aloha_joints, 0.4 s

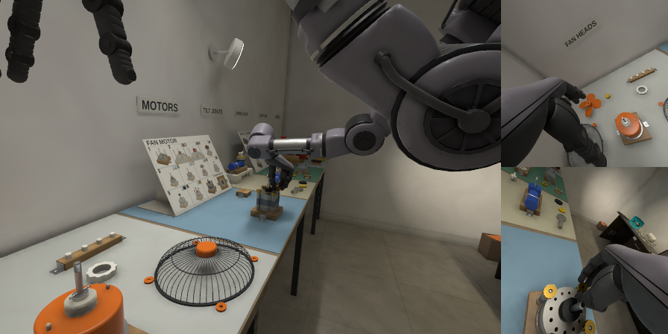R joints 27 21 55 -12 -104 123, 435 -554 107, 1 0 -100, -74 -68 -1, 15, tips 13 32 124, 22 62 125, 5 62 124, -11 41 60, -27 38 55. L joints 40 -20 98 -20 -101 -3, 602 157 394, 0 0 -100, -100 0 0, 96, tips 15 12 123, 26 -105 124, 5 -106 125, -16 -106 122, -40 -102 103. Torso joints 605. Base. Camera 406 342 360, 15 -97 -20, -99 -16 5
[0.704, -0.350, 1.712, -0.356, -1.762, -0.049, 1.00, 0.015, 0.012, 0.123, 0.026, -0.105, 0.124, 0.005, -0.106, 0.125, -0.016, -0.106, 0.122, -0.040, -0.102, 0.103, 0.468, 0.364, 0.957, -0.205, -1.821, 2.154, 0.15, 0.013, 0.032, 0.124, 0.022, 0.062, 0.125, 0.005, 0.062, 0.124, -0.011, 0.041, 0.060, -0.027, 0.038, 0.055, 0.605, 0.000, 0.000, 0.000]

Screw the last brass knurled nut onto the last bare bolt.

[0.706, -0.349, 1.711, -0.355, -1.762, -0.049, 1.00, 0.015, 0.012, 0.123, 0.026, -0.105, 0.124, 0.005, -0.106, 0.125, -0.016, -0.106, 0.122, -0.040, -0.102, 0.103, 0.137, 0.421, 1.391, -0.228, -1.482, 1.503, 0.19, 0.014, 0.031, 0.124, 0.022, 0.062, 0.125, 0.005, 0.063, 0.124, -0.011, 0.040, 0.059, -0.027, 0.038, 0.055, 0.605, 0.000, 0.000, 0.000]
